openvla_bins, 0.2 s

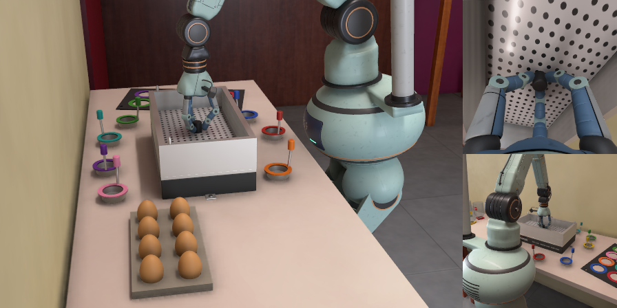R -91 -76 1527, 1 91 40, -100 2 -1, 19, tips 0 -18 146, 15 9 146, -14 8 146. Base. Camera 655, -1 -91 -41

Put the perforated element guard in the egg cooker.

128 127 128 128 128 128 42 128 122 130 135 132 131 121 132 130 128 128 128
